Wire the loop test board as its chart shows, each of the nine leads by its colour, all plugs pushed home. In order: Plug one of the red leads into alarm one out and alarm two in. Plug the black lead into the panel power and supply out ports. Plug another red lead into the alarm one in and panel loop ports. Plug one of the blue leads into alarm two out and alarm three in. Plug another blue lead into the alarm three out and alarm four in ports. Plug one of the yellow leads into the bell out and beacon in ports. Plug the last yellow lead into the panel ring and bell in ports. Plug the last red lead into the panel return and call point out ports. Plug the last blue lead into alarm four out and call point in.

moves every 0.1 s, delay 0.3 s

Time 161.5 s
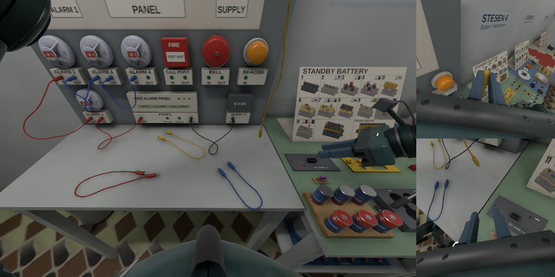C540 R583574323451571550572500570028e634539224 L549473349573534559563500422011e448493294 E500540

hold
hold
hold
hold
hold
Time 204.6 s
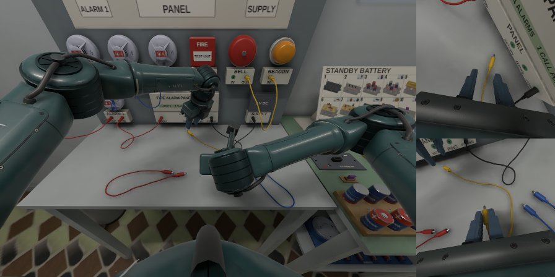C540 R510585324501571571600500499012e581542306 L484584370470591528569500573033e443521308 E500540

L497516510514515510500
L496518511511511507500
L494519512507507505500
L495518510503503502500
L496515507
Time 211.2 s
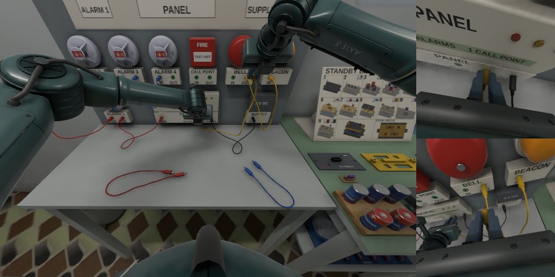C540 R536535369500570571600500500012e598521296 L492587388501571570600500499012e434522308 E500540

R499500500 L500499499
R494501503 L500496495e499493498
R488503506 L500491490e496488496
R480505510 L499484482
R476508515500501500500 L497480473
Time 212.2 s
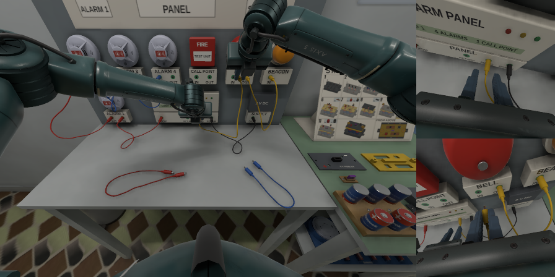C540 R526538376501571571600500499012e588522301 L490578376501571571600500499028e428513303 E500540

L492493477e488490490
L496497489
L499499497500500500500
hold
hold
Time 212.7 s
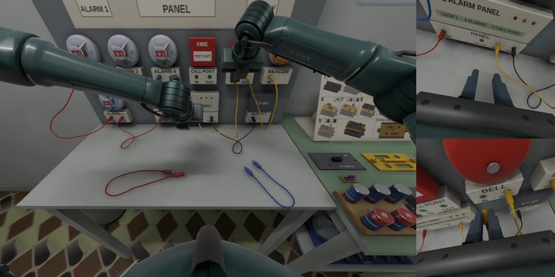C540 R525541381501571571600500499012e585522302 L483570356501571571600500499028e417503296 E500540

hold
hold
hold
L501500500
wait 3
R500500504
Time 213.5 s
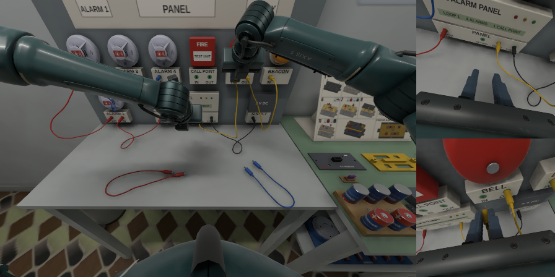C540 R525541381501571571600500499012e585522302 L483570355501571571600500499028e416503295 E500540

R501500509
R500501511
R500501510
R500500509
R500500509
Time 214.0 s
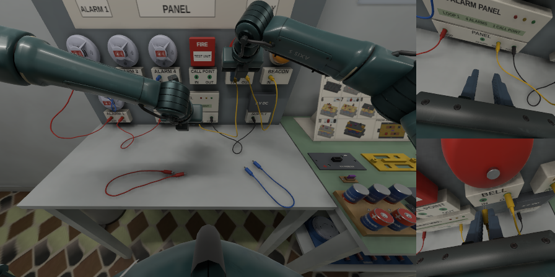C540 R525541383501571571600500499012e584522303 L483570355501571571600500499028e416503295 E500540

R500500508
R500500510
R500500511
R501500511
R500500508
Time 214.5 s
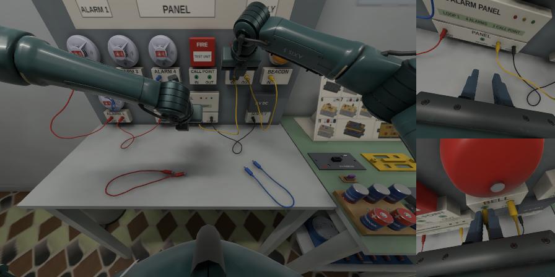C540 R525541387501571570600500499012e581522304 L483570355501570571600500499028e416503296 E500540

hold
hold
L500502501e495509503
Le489523508
Le486533510
Le487536509
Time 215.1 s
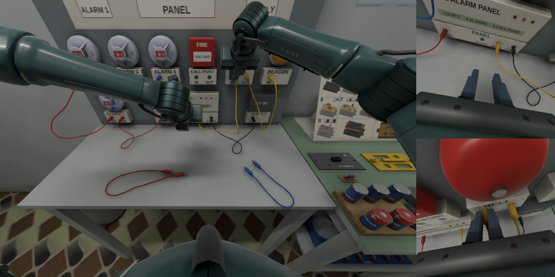C540 R525541389501572569600500499012e579522305 L483570355501570571600500499028e416503296 E500540

Le489537508
L500502502e492536507
Le494537506
Le497537505
Le500537504
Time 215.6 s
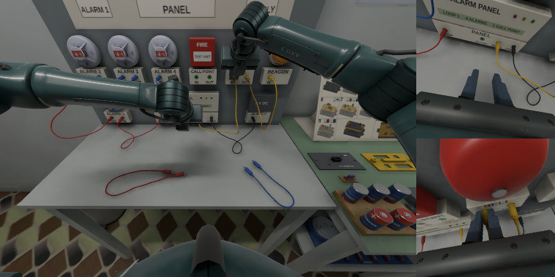C540 R525541389501572569600500499012e579522305 L483570355501570571600500499028e410520300 E500540

Re500501500 L500502501e502537503
Le505536502
Le508537501
Le509533500
L500502501499500500500
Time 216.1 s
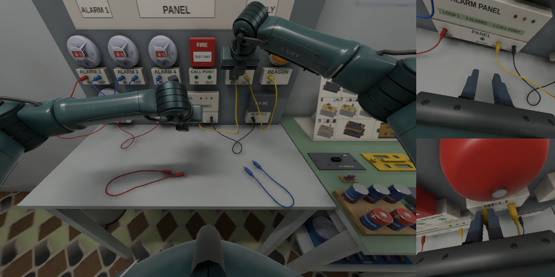C540 R525541389501572569600500499012e579522305 L483570355501570571600500499028e409540303 E500540

hold
hold
R500500504
R500500502502500501516
R500500501 L500500501
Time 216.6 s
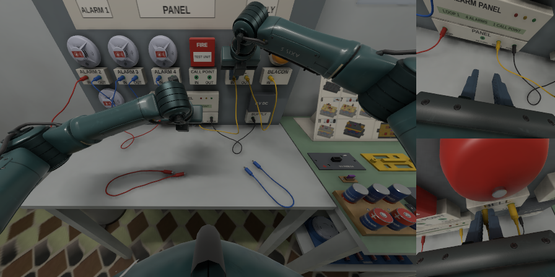C540 R525541389501572569600500499012e579522305 L483570355501571571600500499028e412553303 E500540

hold
hold
R500499499 L500500500500501500500
R500496496 L498502498500504500500
R500491491 L495503495500508500500
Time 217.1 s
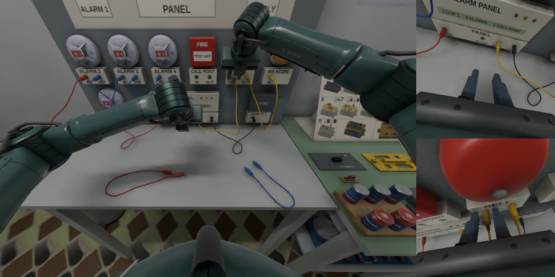C540 R525541388501571570600500499028e580523304 L483570355501571570600500499028e412552303 E500540

R499486482 L491505491500514500500
R499482474 L489507488500520500500
R500484466 L486509487500524500500
R500489460 L485509485500526500500
R500495456 L485509484499526499500
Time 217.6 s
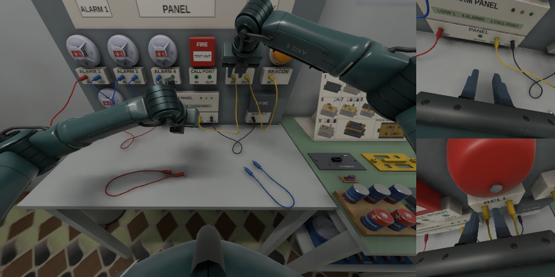C540 R525538384500571571600501499028e582521303 L481571353510571570599500486028e405553299 E500540

R500498456 L485509484499526499500
R500500466 L485509485500526500500
R500501478 L485509485500526500500
R500501489499500499500 L485509485500526500500
L484509484500526500500
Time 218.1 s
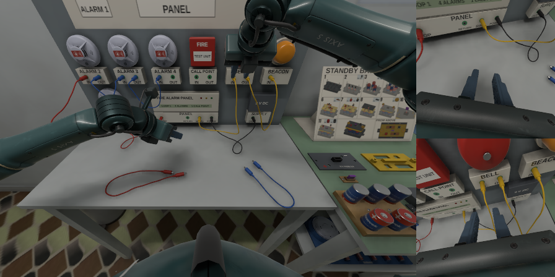C540 R524532362500570571600501499028e591517298 L473576345541571557581500442028e384555282 E500540

L484509483500526500500
L485509484500526500500
L485509484500527500500
L485509483499527500500
L485508484500525499500
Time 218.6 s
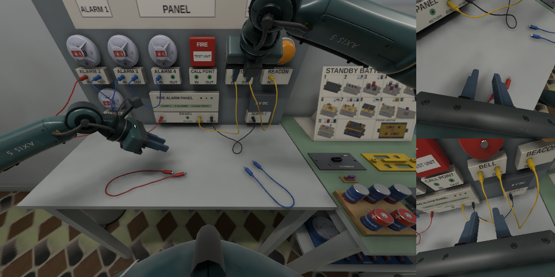C540 R524532356501571571600500499028e592517297 L464581336563571531544500410028e375554268 E500540

L487508486500523499500
L490506489500517500500
L494503493500511500500
L497501497
L499501499
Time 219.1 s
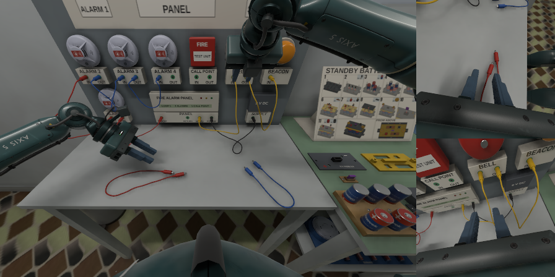C540 R524532356501571571600500499028e592517297 L456586328571570498498500400028e375556267 E500540

hold
hold
L506506500500501501494
L514512499
L521519498500502500500
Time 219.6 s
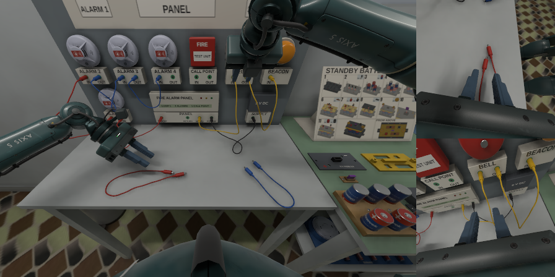C540 R524532356501571571600500499028e592517297 L454587326571570492488500401028e375556267 E500540

L525522497500502500500
L522522497500502500500
L515518498
L507513499
L503508499
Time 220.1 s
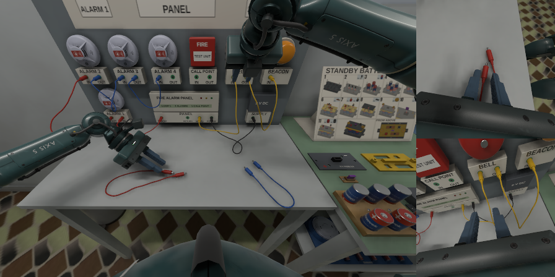C540 R524532356501571571600500499028e592517297 L464596325570571489485500401022e378560271 E500540

L501504500
hold
hold
L501504500500500501479
hold
hold
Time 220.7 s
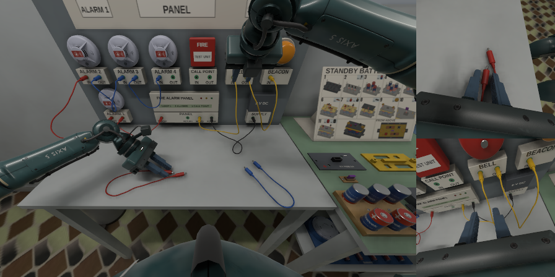C540 R524532356501571571600500499028e592517297 L467600325570571489485500401021e380563273 E500540

hold
hold
hold
R498502499499502500500 L501501499
R493507496497505500500 L501496499
R485514492494509501500 L498489496
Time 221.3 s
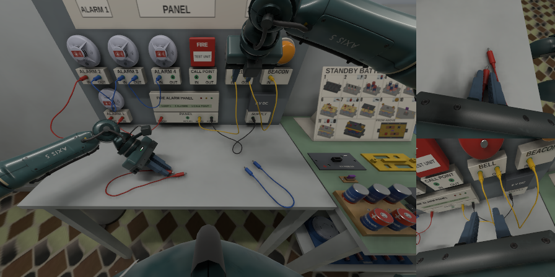C540 R524532356501571571600500499028e592517297 L467600325570571490485501401012e380563273 E500540

R477521487491515501500e467494512 L492481492500499500500
R471527483488519502500e459486510 L483480485500498500500
R468530481487522503500e456482506 L474483476499496499500
R468530480487523504500e456483503 L468486469499495499500
R468531480487523505500e458492503 L464488465500495500500
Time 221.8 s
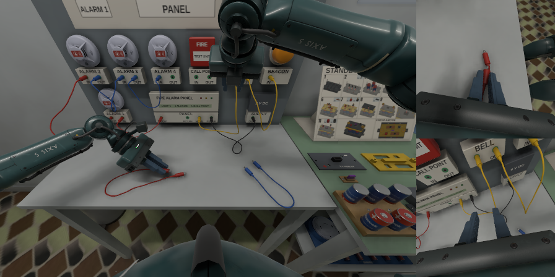C540 R516540352512578561598500481028e583516301 L465594322569571490486500401011e378561271 E500540

R468531480488523507500e461499503 L464489465500496500500
R468531480489522508500e466507504 L467490466499496500500
R467530479490522509500 L473492472499496500500
R467532479490523510500 L480495480500497500500
R467532479491523511500 L488497490
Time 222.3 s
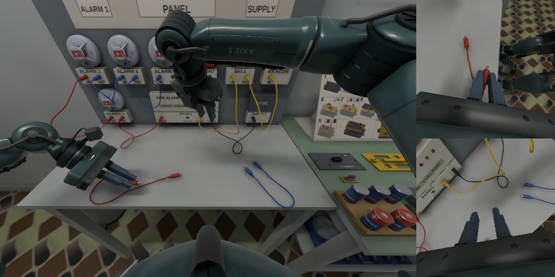C540 R499557341524592532581500441028e560510303 L446587304570571497495500400011e367547246 E500540

R467532479492522511500 L495499496
R468530480493522511500
R470528480494521512500
R475524483495517510500
R482517488497512507500
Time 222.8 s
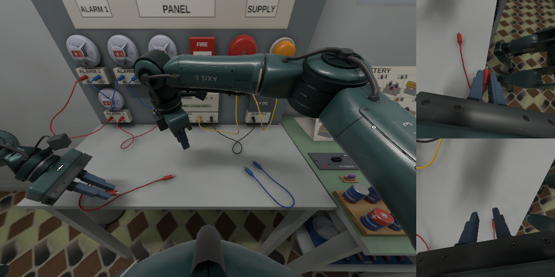C540 R480575329513599508549500413028e546520306 L439585297570571499499500400011e365536231 E500540

R490509494499507504500
hold
R499500500500500501500
R500500500
hold
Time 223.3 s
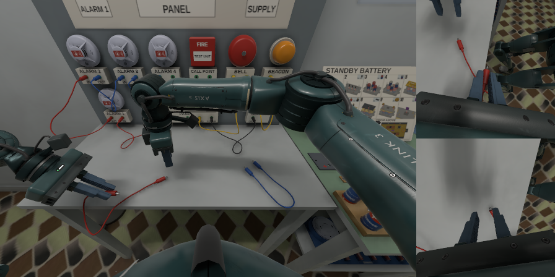C540 R470584323500600500526500403028e543528307 L439585297570571499498500400011e365536231 E500540

hold
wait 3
R501500501
hold
R500500500
hold
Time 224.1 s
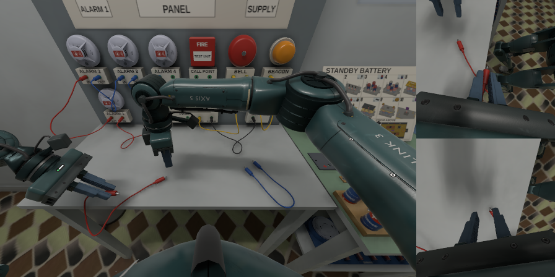C540 R470584323500600500526500403028e544528307 L439585297570571499498500400011e365536231 E500540

L499500501500499500500
L496500504500495500500
L491500508500490500500
L483500514500483500500
L477500520500477500500
R496500497500496500500 L474500524500473500500
R491500494500491500500 L473500525500471500500e503491485
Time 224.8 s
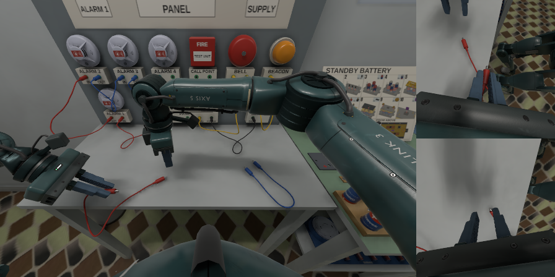C540 R470584323500600500526500403028e544528307 L437585299570571504506500400011e365534230 E500540

R485500490500485500500 L473500523501472500500
R482500488500481500500 L474499521501474500500
R484500489500483500500 L481500516500481501500
R489500493500488500500 L488500510500488501500
R494500497 L494500505500493500500
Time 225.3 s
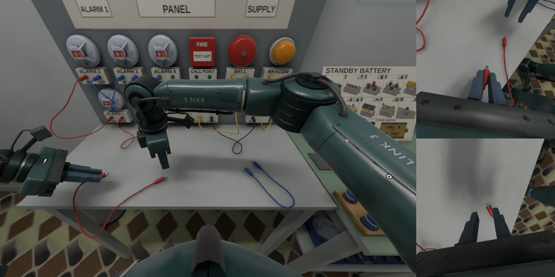C540 R466584320500600500539500408028e540529307 L423585311560571537553500415011e367528221 E500540

hold
hold
hold
R501507500
R502516499500499500500
